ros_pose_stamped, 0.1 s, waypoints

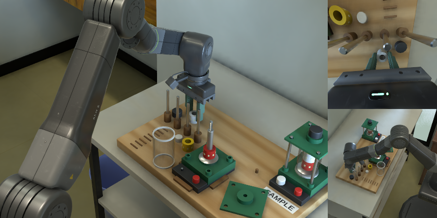R 666 167 54, 0 0 -100, -1 100 0, 31. Base. Camera -182 -663 946, 53 60 -59, 75 -66 0
pose: {position: {x: 0.6660, y: 0.1675, z: 0.0537}, orientation: {x: 0.003, y: -1.000, z: 0.000, w: 0.001}}
gripper: {position: 0.0313}
base: {forward: 0.0000, left: 0.0000, turn_left: 0.000}

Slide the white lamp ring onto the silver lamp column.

pose: {position: {x: 0.6662, y: 0.1683, z: 0.0543}, orientation: {x: 0.003, y: -1.000, z: -0.001, w: 0.008}}
gripper: {position: 0.0211}
base: {forward: 0.0006, left: -0.0006, turn_left: 0.001}
